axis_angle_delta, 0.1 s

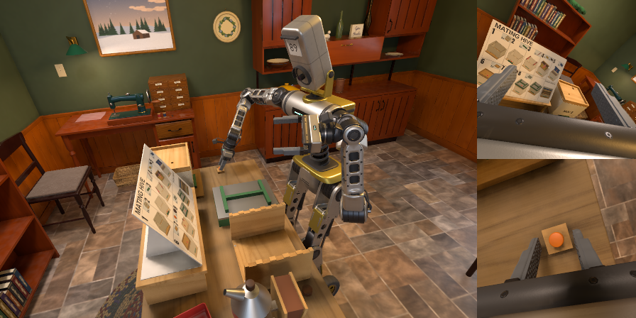R 369 -366 32, 40 -12 -91, -30 -95 0, 47. L 395 254 488, 83 -56 -7, -49 -78 39, 110. Base. Camera 787 842 826, -35 -79 -51, -90 43 -5

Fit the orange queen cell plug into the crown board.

right position: 0.0 0.1 -0.8; rotation: 0.53 0.85 0.05 0.1
left position: 0.0 0.0 0.0
base: 0.0 0.0 0.0
